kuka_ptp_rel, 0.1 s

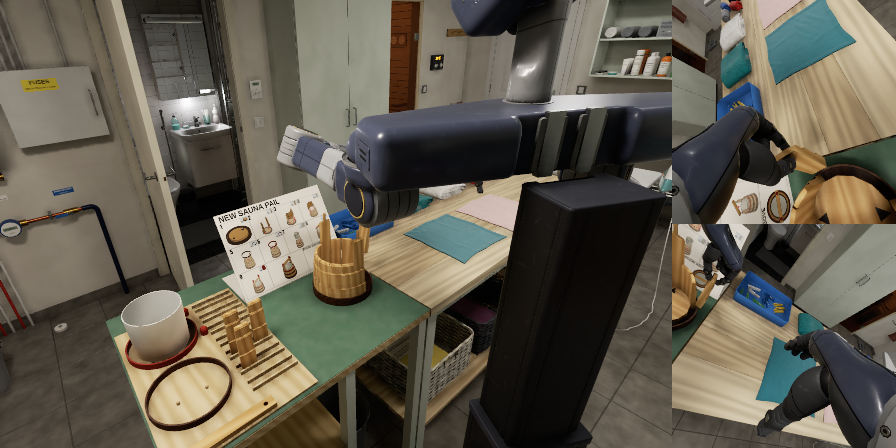R joints 54 67 -64 109 57 -87 23, 500 -200 1233, 0 0 -100, 95 30 0, 96, tips 15 -12 123, 21 106 124, 4 106 125, -13 107 122, -28 104 102. L joints 16 91 -115 50 118 -47 -24, 632 80 1096, -13 15 -98, -63 75 19, 1, tips 15 -36 124, 16 -58 125, 6 -45 63, -10 -43 56, -22 -42 51. Torso joints 792. Base. Camera -469 395 1645, 88 -17 -45, -21 -98 -4

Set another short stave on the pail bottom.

R: PTP_REL {A1 0.00, A2 -0.06, A3 -0.06, A4 0.01, A5 -0.08, A6 0.04, A7 0.01}
L: PTP_REL {A1 -0.02, A2 -1.77, A3 -0.22, A4 -0.55, A5 -0.73, A6 1.17, A7 -0.46}
L: GRIP(0.0)
